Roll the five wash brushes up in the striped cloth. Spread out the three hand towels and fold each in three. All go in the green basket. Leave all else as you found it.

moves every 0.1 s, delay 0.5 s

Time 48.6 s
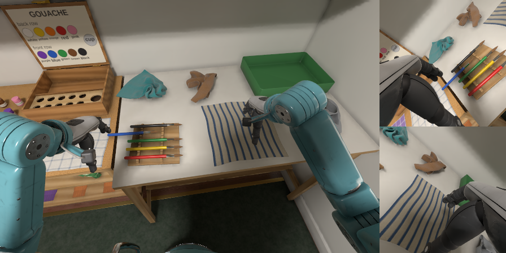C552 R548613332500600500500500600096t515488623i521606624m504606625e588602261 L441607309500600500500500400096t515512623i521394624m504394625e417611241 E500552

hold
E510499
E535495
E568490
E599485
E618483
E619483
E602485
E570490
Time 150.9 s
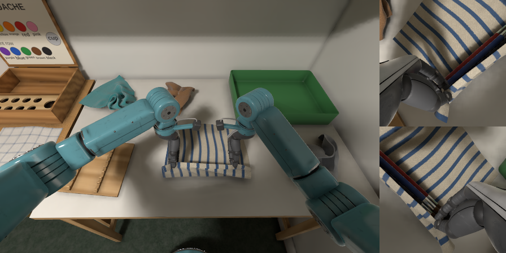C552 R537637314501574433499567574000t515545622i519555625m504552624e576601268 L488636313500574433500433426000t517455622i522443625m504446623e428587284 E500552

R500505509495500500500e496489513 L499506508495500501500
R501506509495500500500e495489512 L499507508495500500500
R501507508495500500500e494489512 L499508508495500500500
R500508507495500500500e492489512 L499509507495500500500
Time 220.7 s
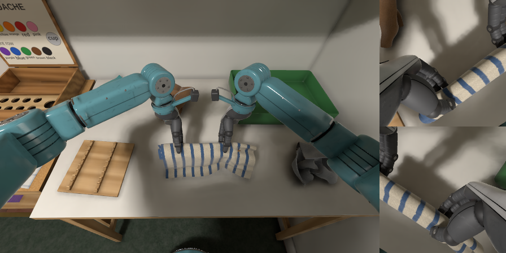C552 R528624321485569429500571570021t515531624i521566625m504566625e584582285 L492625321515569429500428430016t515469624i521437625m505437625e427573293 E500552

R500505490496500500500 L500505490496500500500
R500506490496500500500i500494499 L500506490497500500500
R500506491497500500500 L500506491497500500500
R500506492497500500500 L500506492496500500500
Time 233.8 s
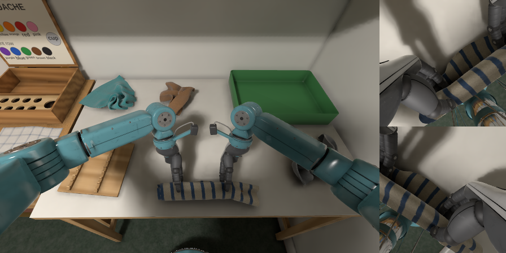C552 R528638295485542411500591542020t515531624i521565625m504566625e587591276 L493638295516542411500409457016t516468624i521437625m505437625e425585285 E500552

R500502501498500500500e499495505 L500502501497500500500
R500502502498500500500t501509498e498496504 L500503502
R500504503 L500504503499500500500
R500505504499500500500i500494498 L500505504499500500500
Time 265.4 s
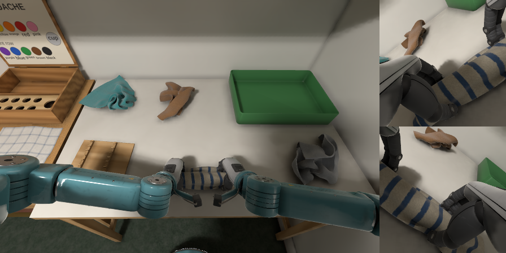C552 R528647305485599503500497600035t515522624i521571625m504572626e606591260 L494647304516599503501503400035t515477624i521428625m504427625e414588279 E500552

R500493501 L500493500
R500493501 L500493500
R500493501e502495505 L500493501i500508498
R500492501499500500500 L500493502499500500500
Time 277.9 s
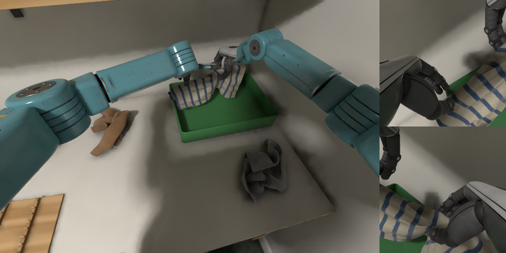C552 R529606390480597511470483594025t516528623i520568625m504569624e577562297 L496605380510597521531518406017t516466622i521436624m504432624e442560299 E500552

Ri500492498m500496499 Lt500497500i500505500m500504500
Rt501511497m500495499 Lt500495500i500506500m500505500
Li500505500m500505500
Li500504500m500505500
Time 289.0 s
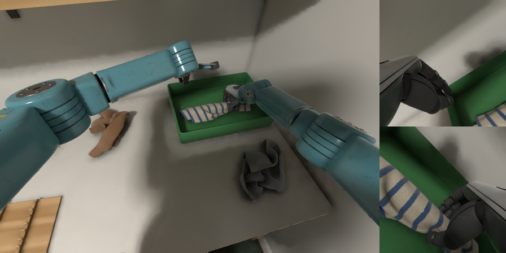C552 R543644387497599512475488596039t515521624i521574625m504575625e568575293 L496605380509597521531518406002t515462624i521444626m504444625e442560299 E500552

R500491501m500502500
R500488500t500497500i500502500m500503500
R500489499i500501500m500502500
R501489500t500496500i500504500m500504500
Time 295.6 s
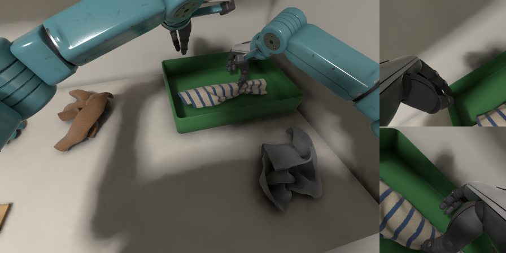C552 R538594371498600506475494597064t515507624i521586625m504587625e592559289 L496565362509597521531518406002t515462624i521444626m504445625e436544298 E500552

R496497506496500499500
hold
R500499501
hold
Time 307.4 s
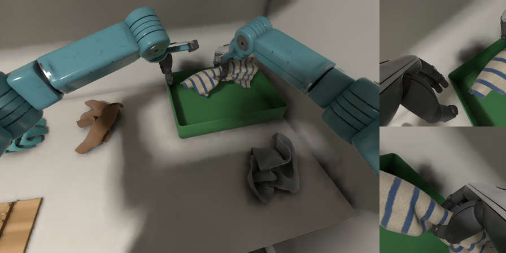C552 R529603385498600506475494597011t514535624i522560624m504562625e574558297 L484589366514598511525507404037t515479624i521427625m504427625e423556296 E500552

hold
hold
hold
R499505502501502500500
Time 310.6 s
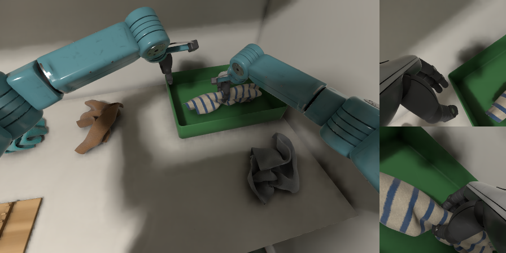C552 R533622373502599490489511599011t514535624i522559624m504562624e576566294 L484589366514598511525507404037t515479624i521427626m504427625e423556296 E500552

R502503492496500500500
R502503493497500500500
R501503494497500499500
R502502494496500499500
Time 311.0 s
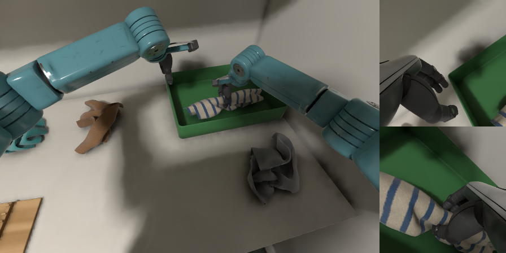C552 R534623368503598482489518598011t514535624i522559624m504562624e577567293 L484589366514598511525507404037t515479624i521427625m504427625e423556296 E500552

R501502494
R501501497498500500500t504524490
hold
R500500500
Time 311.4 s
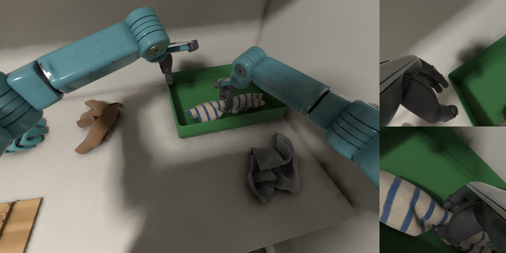C552 R535625365503597477489523597011t514535624i522559624m504562625e578567293 L484589366514598511525507404037t515479624i521427625m504427625e423556296 E500552

Rt504521492i498487496m500494498
Rt503514496i499492498m500497499
Rt503510497i499494499m500498499
Rt503509498i500494499
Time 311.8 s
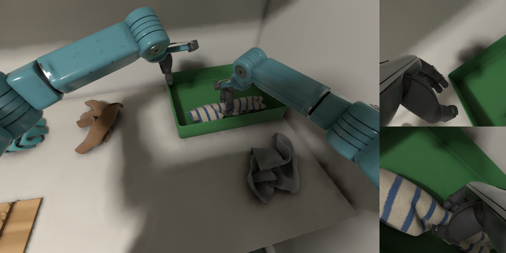C552 R535626363503596473489528595011t514535624i522559624m504562625e578568293 L484589366514598511525507404037t515479624i521427625m504427625e423556296 E500552

Rt502508498i499495499m500498499
R500499500t502507499i500496499
Rt501505499i500498499m500499500
Rt501500500i500501500m500501501
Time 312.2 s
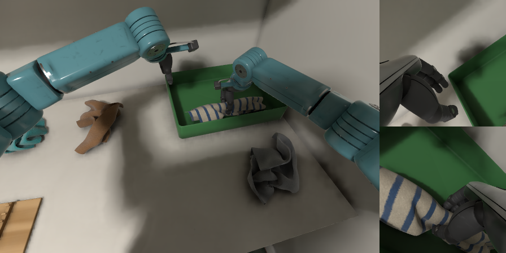C552 R535626363503596472489528595011t513535624i521560625m504562625e578567293 L484589366514598511525507404037t515479624i521427625m504427625e423556296 E500552

Rt501497500i500503500m500502500
Rt501496500i500503500
Rm500501500
Rt501497500i500503500m500501500
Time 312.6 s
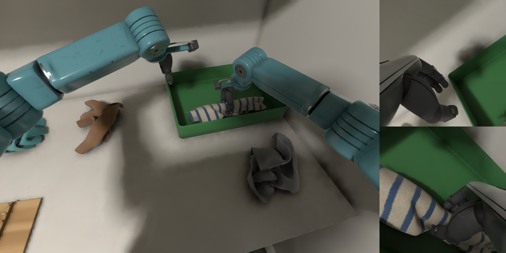C552 R535626362503596472489528595013t514533624i521560625m504562625e578567293 L484589366514598511525507404037t515479624i521427625m504427625e423556296 E500552

Rt500496500i500503500m500503500
hold
Rt500499500
Rt500499500i500502500m500502500
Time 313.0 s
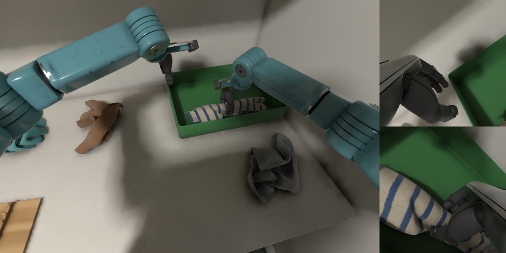C552 R535625362503596472489528595019t515530625i521563625m504564625e578567293 L484589366514598511525507404037t515479624i521427625m504427625e423556296 E500552

R500499501t500498500i500503500m500503500
hold
Rt500498500
Rt500498500i500502500m500502500
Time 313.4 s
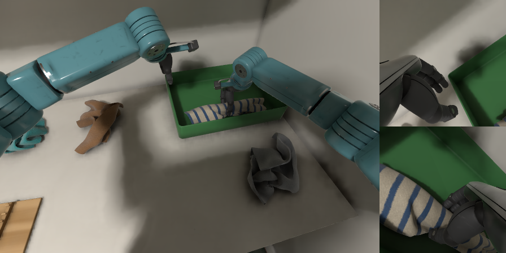C552 R535625363503596472489528595026t515526625i521567625m504567625e578567293 L484589366514598511525507404037t515479624i521427625m504427625e423556296 E500552

Rt500496500i500504500m500504500
Rm500503500
hold
Rm500501500
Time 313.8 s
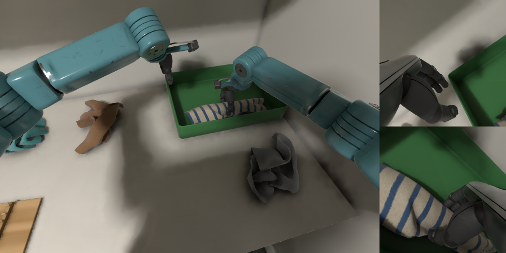C552 R535625363503596472489528595031t515524625i521570625m504570625e578567293 L484589366514598511525507404037t515479624i521427625m504427625e423556296 E500552

Rt501496500i500503500m500503500
hold
hold
Rt500499500m500501500
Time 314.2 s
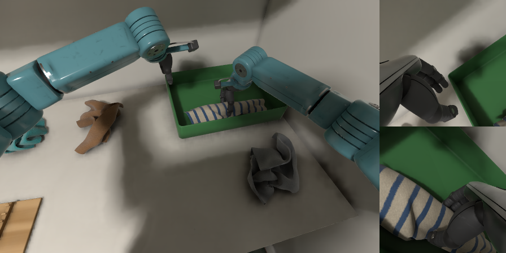C552 R535625363503596472489528595038t515521625i522573625m504574625e578567293 L484589366514598511525507404037t515479624i521427625m504427625e423556296 E500552

hold
Rt500498500i500502500m500502500
R500499500t500497500i500503500m500503500
Rm500503500
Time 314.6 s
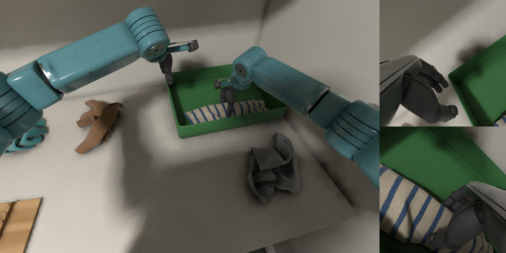C552 R535625363503596472489528595044t515517625i522576625m504576625e578567293 L484589366514598511525507404037t515479624i521427625m504427625e423556296 E500552

hold
Rt500498500i499502500m500502500
R500496501t500498500m500502500
R499491502t500498500i500502500
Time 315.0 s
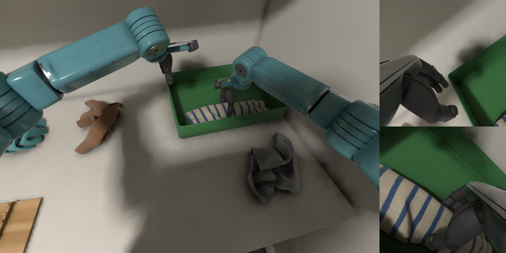C552 R535625363503596472489528595046t515516625i522577625m504577625e578567293 L484589366514598511525507404037t515479624i521427625m504427625e423556296 E500552

R499489502t500497500i500503500m500503500
R499489501
R500490501t500497500i500503500m500503500
R500489502
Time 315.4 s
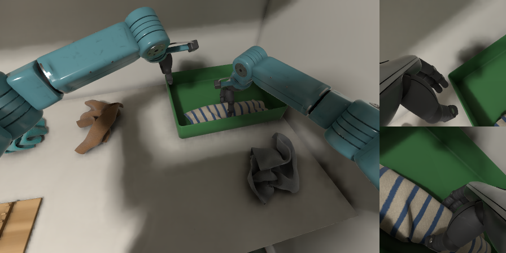C552 R535625363503596472489528595052t515513625i521580625m504581625e578567293 L484589366514598511525507404037t515479624i521427625m504427625e423556296 E500552

R499486505t500498500
R498482508500499500500
R497481509500498500500
R498480509
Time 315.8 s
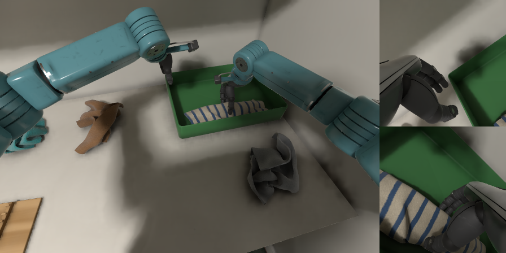C552 R535621363503596472489528595058t515511625i521583625m504584625e578565294 L484589366514598511525507404037t515479624i521427625m504427625e423556296 E500552

R497481508500499500500
R498482508500498500500
R499489505
hold
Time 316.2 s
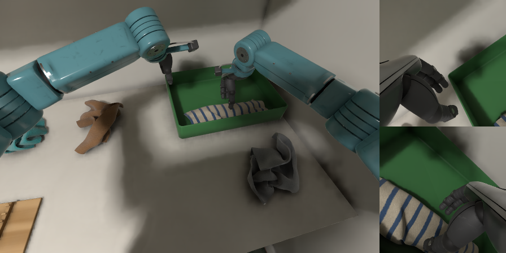C552 R535615365503596472488528595062t515508625i521585625m504585625e577562295 L484589366514598511525507404037t515479624i521427625m504427625e423556296 E500552

hold
R500500500
hold
R499497502502500500500t500501500i500499500m500499500e504496500
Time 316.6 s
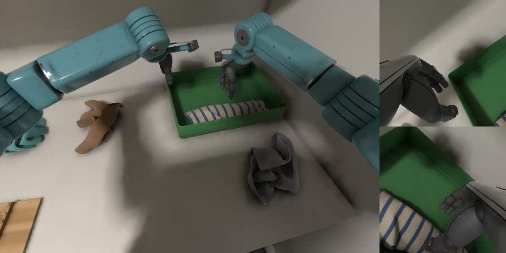C552 R534607369504596472486528595062t515508625i521585625m504585625e573557297 L484589366514598511525507404037t515479624i521427625m504427625e423556296 E500552

R497492504505498501500t500506500i500496500m500498500e507496500
R495489505508497502500t500500499i500499500m500499500
R494488506508496502500t500507500i500496500m500497500
R494489506508496501500t500501500i500499500
R494488507508497501500t500504500i500497500
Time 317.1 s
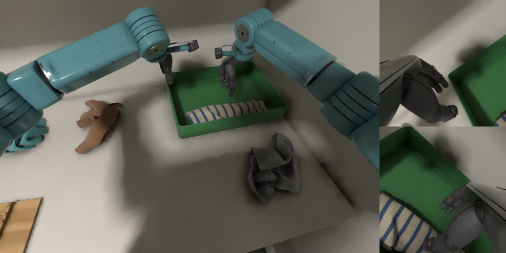C552 R533606370504596473485528595062t515508625i521585625m504585625e572557297 L484589366514598511525507404037t515479624i521427625m504427625e423556296 E500552

R494489506508497502500t500499500i500499500m500498500
R494488506508496502500t500503500i500498500
R496491505506497501500t500499500i501500500
R498495502503499501500i501500500
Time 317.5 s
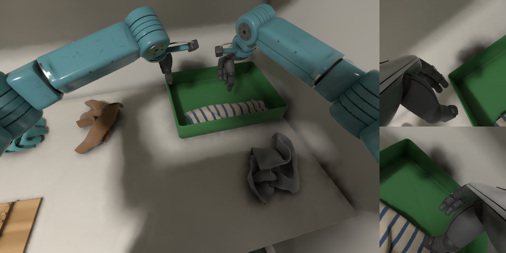C552 R531601372503599483480517597054t515513624i521582625m504583625e575555297 L484589366514598511525507404037t515479624i521427625m504427625e423556296 E500552

Ri500501500
R500501500
hold
B498503505
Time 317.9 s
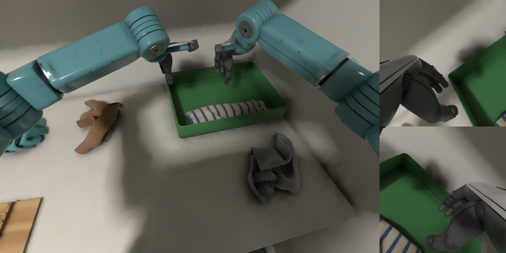C552 R529596375502600495475505597051t515515625i521580626m504581626e578555297 L484589366514598511525507404037t515479624i521427625m504427625e423556296 E500552

B493511518
B485522536
B479532550
B475537558
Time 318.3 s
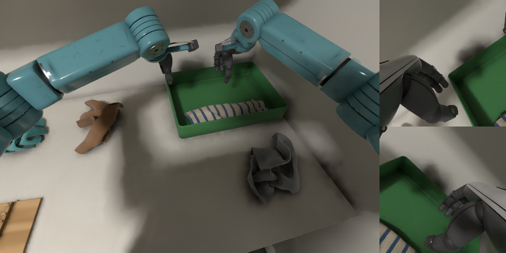C552 R528595376501600497475504597052t515513624i521581626m504581626e578555297 L484589366514598511525507404037t515479624i521427625m504427625e423556296 E500552

B475536557
B479531549
B486522535
B493510517
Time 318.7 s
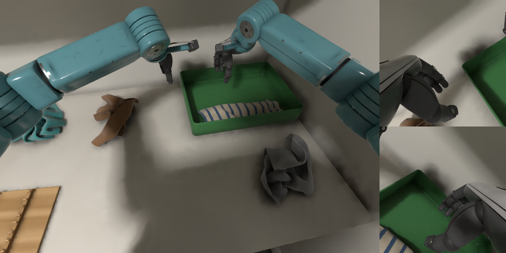C552 R528596376501600496475504597052t515513624i521581626m504581626e581555296 L484589366513599511525507404037t515479624i521427625m504427625e426555299 E500552

L503501501499500501500
hold
hold
hold
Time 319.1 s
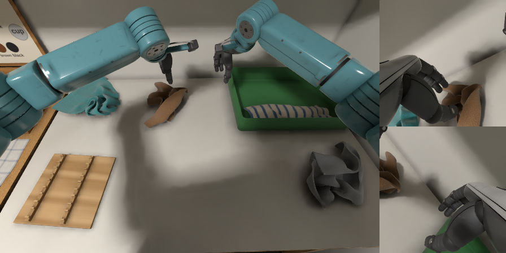C551 R529595376501600497475504597052t515513624i521581626m504581626e581555297 L485589366514598511525508404037t515479624i521427625m504427625e426556299 E500552

hold
hold
R494501504504497503500 L495506493500498500500t501501500i500499500m500499500
R488502507508493505500 L489511486499497500500t501502500i500498500m500498500
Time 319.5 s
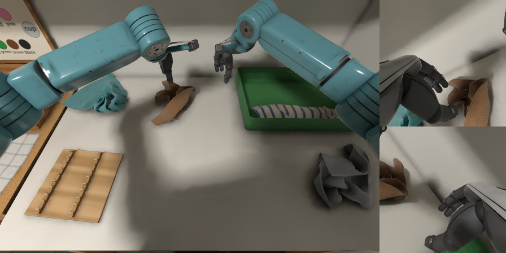C552 R528596376501600496475504597052t515513624i521581626m504581626e577555296 L484589366513599511525507403037t515479624i521427625m504427625e423555296 E500552

R486503508510491506500 L486515483499496501500
R486504508510492506500 L488516484499496501500t500503501i500498500m500498500
R485505506509492506500 L489517486499496501500i500498500
R484506504509492506500 L489518487499496500500t500501500
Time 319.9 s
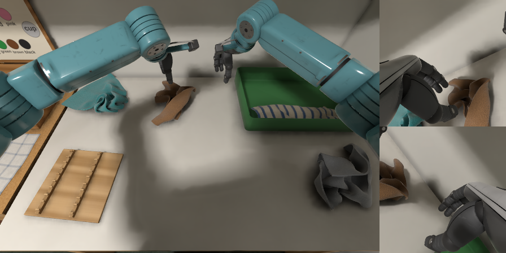C552 R528595376501600497475504597052t515513624i521581626m504581626e578555297 L484589366513599511525507404037t515479624i521427625m504427625e423555296 E500552

R484507503509492506500 L490519488498495500500
R484509502508493506500 L491520490498494500500
R484511502508493506500 L492521491498494500500
R483512501508493506500 L491524491498495501500e496508495
